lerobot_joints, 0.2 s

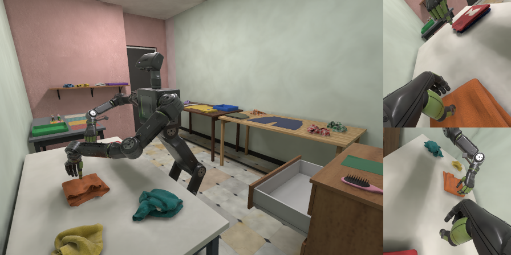R joints 45 84 -63 109 111 -50 -59, 372 -327 906, 1 -1 -100, 35 94 0, 9, tips 15 30 124, 15 64 125, 7 43 74, -10 40 66, -22 39 59. L joints 54 7 -60 62 72 -64 -46, 517 -62 833, 1 1 -100, -8 100 1, 35, tips 15 -22 124, 21 -72 125, 4 -72 126, -13 -73 122, -27 -75 109. Torso joints 457. Base. Camera 590 1087 1370, -59 -76 -27, -79 62 -2
{"right_j1.pos": 45.1, "right_j2.pos": 83.6, "right_j3.pos": -63.3, "right_j4.pos": 109.3, "right_j5.pos": 111.2, "right_j6.pos": -50.4, "right_j7.pos": -59.2, "right_grip.pos": 9, "right_thumb_x.pos": 15.0, "right_thumb_y.pos": 29.6, "right_thumb_z.pos": 124.4, "right_index_x.pos": 15.1, "right_index_y.pos": 64.0, "right_index_z.pos": 125.2, "right_middle_x.pos": 6.6, "right_middle_y.pos": 43.3, "right_middle_z.pos": 74.5, "right_ring_x.pos": -9.8, "right_ring_y.pos": 39.8, "right_ring_z.pos": 66.4, "right_little_x.pos": -21.7, "right_little_y.pos": 39.3, "right_little_z.pos": 59.2, "left_j1.pos": 53.5, "left_j2.pos": 6.8, "left_j3.pos": -59.7, "left_j4.pos": 62.1, "left_j5.pos": 72.2, "left_j6.pos": -64.1, "left_j7.pos": -46.3, "left_grip.pos": 37, "left_thumb_x.pos": 14.7, "left_thumb_y.pos": -21.9, "left_thumb_z.pos": 124.5, "left_index_x.pos": 20.7, "left_index_y.pos": -71.9, "left_index_z.pos": 124.9, "left_middle_x.pos": 3.7, "left_middle_y.pos": -72.4, "left_middle_z.pos": 125.8, "left_ring_x.pos": -12.6, "left_ring_y.pos": -73.4, "left_ring_z.pos": 121.9, "left_little_x.pos": -27.2, "left_little_y.pos": -75.0, "left_little_z.pos": 109.4, "t1.pos": 457.2, "forward.pos": 0.0, "left.pos": 0.0, "turn_left.pos": 0.0}

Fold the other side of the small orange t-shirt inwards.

{"right_j1.pos": 45.1, "right_j2.pos": 83.6, "right_j3.pos": -63.3, "right_j4.pos": 109.3, "right_j5.pos": 111.2, "right_j6.pos": -50.4, "right_j7.pos": -59.3, "right_grip.pos": 10, "right_thumb_x.pos": 15.2, "right_thumb_y.pos": 29.7, "right_thumb_z.pos": 124.2, "right_index_x.pos": 14.8, "right_index_y.pos": 64.5, "right_index_z.pos": 124.9, "right_middle_x.pos": 6.6, "right_middle_y.pos": 43.2, "right_middle_z.pos": 74.5, "right_ring_x.pos": -9.8, "right_ring_y.pos": 39.8, "right_ring_z.pos": 66.6, "right_little_x.pos": -21.5, "right_little_y.pos": 39.3, "right_little_z.pos": 59.2, "left_j1.pos": 53.8, "left_j2.pos": 5.2, "left_j3.pos": -60.0, "left_j4.pos": 60.1, "left_j5.pos": 72.1, "left_j6.pos": -63.8, "left_j7.pos": -47.2, "left_grip.pos": 27, "left_thumb_x.pos": 14.7, "left_thumb_y.pos": -26.9, "left_thumb_z.pos": 124.5, "left_index_x.pos": 20.7, "left_index_y.pos": -68.9, "left_index_z.pos": 125.9, "left_middle_x.pos": 3.7, "left_middle_y.pos": -66.4, "left_middle_z.pos": 125.8, "left_ring_x.pos": -12.6, "left_ring_y.pos": -67.4, "left_ring_z.pos": 121.9, "left_little_x.pos": -27.2, "left_little_y.pos": -71.0, "left_little_z.pos": 109.4, "t1.pos": 457.2, "forward.pos": -0.1, "left.pos": -0.1, "turn_left.pos": 0.0}
